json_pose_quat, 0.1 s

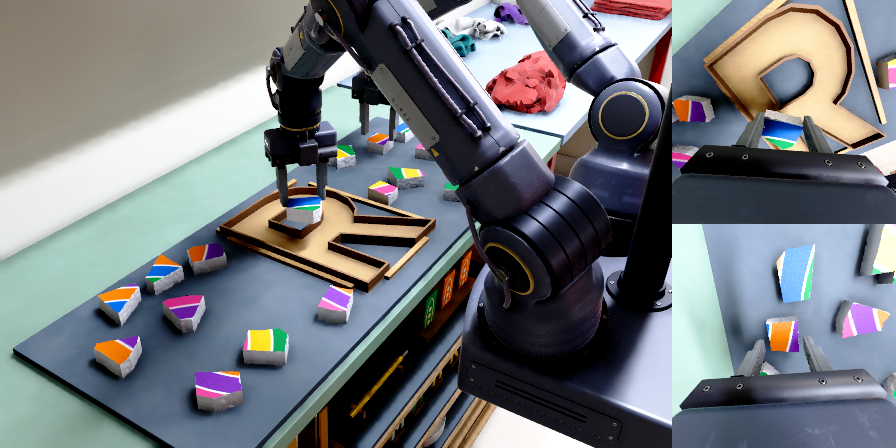R 586 -340 57, 0 0 -100, -100 -10 0, 55. L 515 37 98, -1 0 -100, -61 -80 0, 55. Base. Camera -104 866 675, 47 -71 -52, -83 -55 -1
{"right": {"position": [0.586, -0.340, 0.057], "rotation": [0.002, -0.740, 0.672, 0.000], "gripper": 0.055}, "left": {"position": [0.515, 0.037, 0.098], "rotation": [0.000, 0.948, -0.320, -0.003], "gripper": 0.055}, "base": [0.000, 0.000, 0.000]}

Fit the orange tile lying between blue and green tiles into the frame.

{"right": {"position": [0.586, -0.340, 0.056]}, "left": {"position": [0.512, -0.019, 0.093], "rotation": [0.001, 0.947, -0.320, -0.002], "gripper": 0.051}}
